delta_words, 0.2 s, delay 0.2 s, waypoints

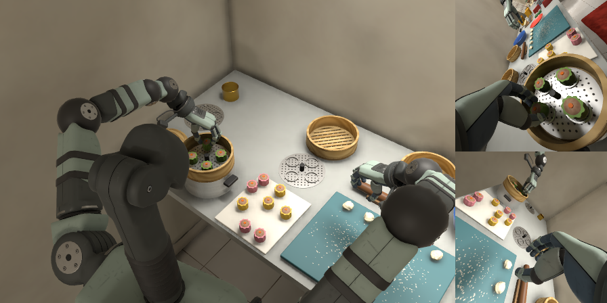R 270 861 681, -8 99 11, -54 -14 83, 34, tips 13 16 105, 18 63 105, 4 63 105, -11 62 102. L -128 901 925, -1 100 0, -99 0 14, 22, tips 13 -21 105, 19 -56 105, 5 -57 104, -8 -36 49. Base. Camera 1022, -5 72 70, 100 7 0

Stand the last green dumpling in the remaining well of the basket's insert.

R right 1 tipaway 0 close 1t500500500i500500500m500499500r500500500 L down 13 close 15t500495499i500502500m500501500r500500500 B500500500
